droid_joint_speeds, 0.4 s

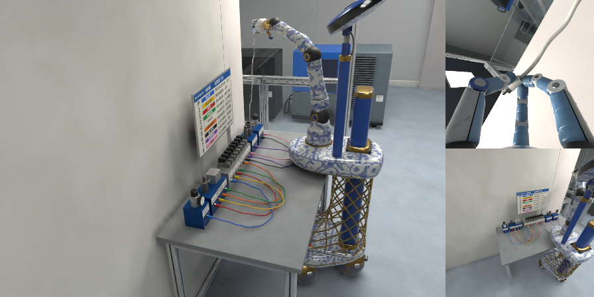R joints 25 6 -6 64 -23 33 -68, 546 -360 1562, 70 -69 -18, 70 71 -1, 8, tips 0 -15 146, 8 9 144, -4 8 142. Torso joints 570. Base. Camera -177 1983 1928, 36 -82 -45, -93 -36 -7

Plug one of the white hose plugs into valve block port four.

[0.20, -0.22, -0.10, 0.11, 0.36, 0.11, -0.37, 0.93, 0.000, 0.000, -0.001, 0.000, 0.000, -0.001, 0.000, 0.000, -0.001, 0.000, 0.000, 0.000, 0.000]
